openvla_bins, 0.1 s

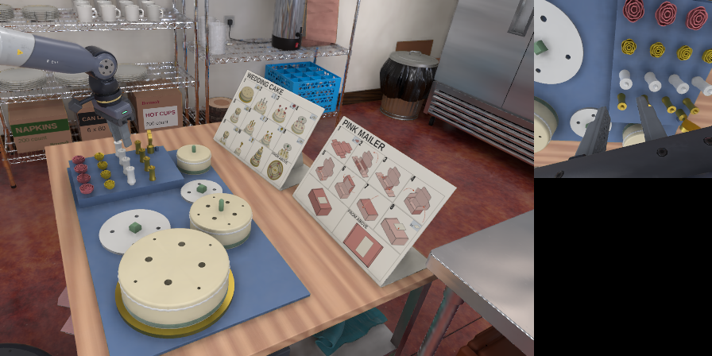R -403 -108 1101, 2 76 65, -78 -39 49, 36. Base. Camera 1502, 9 -84 -53

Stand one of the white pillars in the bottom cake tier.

128 126 134 128 128 128 85 128 128 128
